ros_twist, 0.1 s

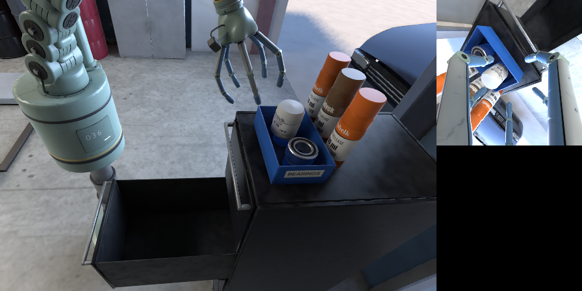R 604 254 819, 38 20 -90, -66 74 -11, 117, tips 0 -65 192, 62 -20 191, 38 52 192, -38 52 191, -62 -20 192. Camera 860 -244 1163, -40 57 -72, 77 64 8

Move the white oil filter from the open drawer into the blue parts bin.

twist: {linear: {x: -0.033, y: -0.017, z: -0.002}, angular: {x: 0.00, y: 0.00, z: 0.00}}
gripper: {position: 0.118}
thumb: {thumb_x: 0.000, thumb_y: 0.000, thumb_z: 0.000}
index: {index_x: 0.000, index_y: 0.000, index_z: 0.000}
middle: {middle_x: 0.000, middle_y: 0.000, middle_z: 0.000}
ring: {ring_x: 0.000, ring_y: 0.000, ring_z: 0.000}
little: {little_x: 0.000, little_y: 0.000, little_z: 0.000}
